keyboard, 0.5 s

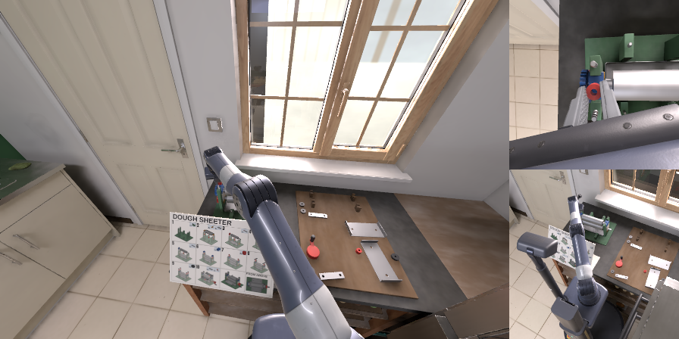R -183 596 662, -7 94 34, 98 0 19, 19. Base. Camera 798, 0 61 79, 100 0 0

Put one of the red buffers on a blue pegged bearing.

> d1 f2 x10
